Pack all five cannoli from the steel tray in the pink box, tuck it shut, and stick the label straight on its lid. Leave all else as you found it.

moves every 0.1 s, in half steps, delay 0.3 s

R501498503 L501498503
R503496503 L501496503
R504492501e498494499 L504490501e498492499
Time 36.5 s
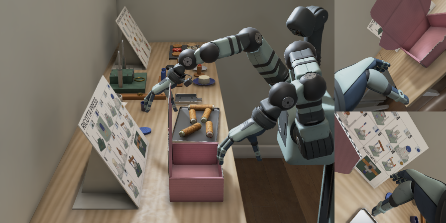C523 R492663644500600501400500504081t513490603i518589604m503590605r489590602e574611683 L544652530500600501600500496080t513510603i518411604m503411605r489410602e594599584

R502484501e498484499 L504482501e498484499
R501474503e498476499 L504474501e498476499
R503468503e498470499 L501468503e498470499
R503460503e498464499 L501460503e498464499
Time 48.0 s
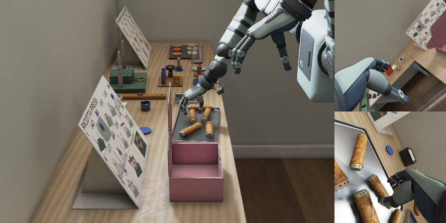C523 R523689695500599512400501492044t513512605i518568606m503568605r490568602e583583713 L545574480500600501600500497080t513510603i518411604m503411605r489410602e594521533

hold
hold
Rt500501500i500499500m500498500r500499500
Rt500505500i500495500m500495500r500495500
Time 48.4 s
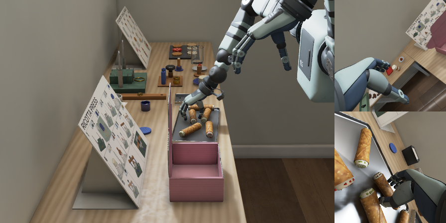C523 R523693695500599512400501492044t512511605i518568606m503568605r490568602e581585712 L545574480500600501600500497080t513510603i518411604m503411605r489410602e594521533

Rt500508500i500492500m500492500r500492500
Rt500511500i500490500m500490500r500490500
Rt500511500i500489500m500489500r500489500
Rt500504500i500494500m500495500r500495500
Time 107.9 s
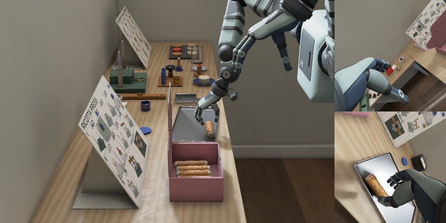C523 R537687666514598513401515498040t512513604i518565605m504566605r489566602e564576698 L545574480500600501600500497080t513510603i518411604m503411605r489410602e594521533

R503512499
hold
hold
Rt500502500i500499500m500498500r500498500
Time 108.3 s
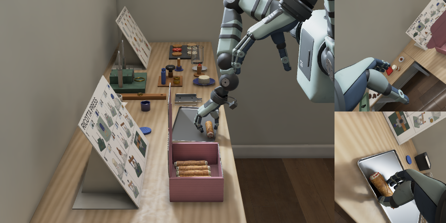C523 R537692666514598512401515498040t512513604i518565605m504566605r489566602e562580697 L545574480500600501600500497080t513510603i518411604m503411605r489410602e595521533

Rt500506500i500495500m500495500r500495500
Rt500509500i500492500m500492500r500492500
Rt500511500i500490500m500490500r500490500
Rt500503500i500497500m500497500r500495500
Rt501504499i500499500r500496500
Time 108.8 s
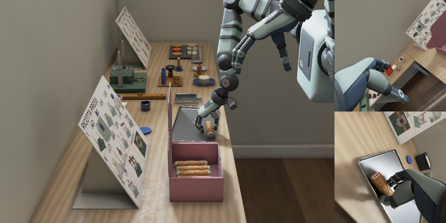C523 R537692666514598512401515498031t512517605i518561605m504561605r489561602e562580697 L545574480500600501600500497080t513510603i518411604m503411605r489410602e594521533

Rt501509497i500498499m500499499r500499500
Rt501511497i500496499m500498499
Rr501498499
Rt500509498i499493499m500496499
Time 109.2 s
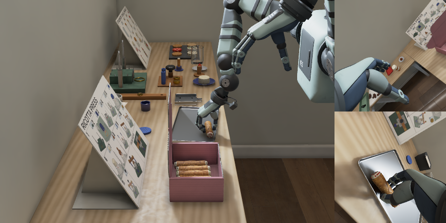C523 R537692666514598512401515498023t513522604i518558605m504558605r489556602e562580697 L545574480500600501600500497080t513510603i518411604m503411605r489410602e594521533

hold
hold
Rt500509498m500497499r500499500
R502496501t500510498i500494498
R501480498499498502500
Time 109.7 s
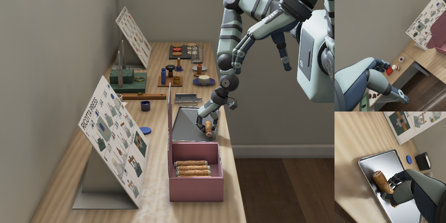C523 R537692666514598512401515498020t513524604i517556605m504556605r490555602e562580697 L545574480500600501600500497080t513510603i518411604m503411605r489410602e594521533

R500460494501496503500
R499442480502488501500e513458500
R496432464500478500500
R492438450499470502500
R491450443501466503500
